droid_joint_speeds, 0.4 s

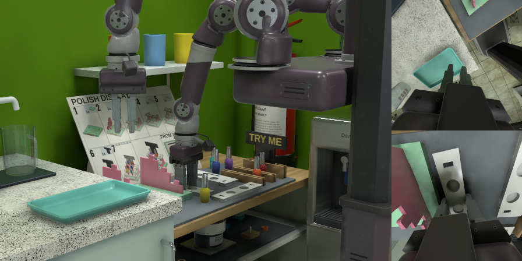R joints -28 74 21 69 0 16 22, 429 10 22, 0 0 -100, 11 -99 0, 42. L joints 39 17 27 122 0 14 -83, 280 369 262, 0 0 -100, -69 -72 1, 19. Torso joints 855. Base. Camera -646 1193 493, 65 -74 -19, -75 -66 0

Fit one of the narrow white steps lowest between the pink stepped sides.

[0.00, -0.12, 0.02, 0.10, 0.00, 0.00, 0.00, 0.66, 0.00, 0.00, 0.00, 0.00, 0.00, 0.00, 0.00, 0.80, 0.000, 0.000, 0.000, 0.000]
